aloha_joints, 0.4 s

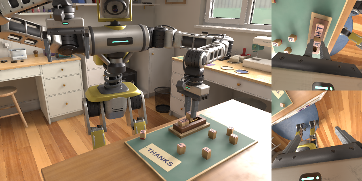R joints 132 63 -93 124 -54 107 -113, 289 -234 1162, 0 0 -100, 0 -100 0, 110. L joints 84 46 -87 108 -95 89 -16, 423 174 937, 0 0 -100, -98 -21 0, 21. Torso joints 420. Base. Camera 1034 -283 1314, -87 33 -36, 36 93 -1
[1.458, 0.795, -1.525, 1.886, -1.658, 1.561, -0.274, 0.19, 2.298, 1.094, -1.615, 2.165, -0.939, 1.865, -1.980, 1.00, 0.420, 0.000, 0.000, 0.000]

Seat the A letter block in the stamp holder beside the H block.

[1.442, 0.778, -1.533, 1.875, -1.674, 1.547, -0.268, 0.00, 2.298, 1.094, -1.615, 2.165, -0.938, 1.865, -1.979, 1.00, 0.420, 0.000, 0.000, 0.000]
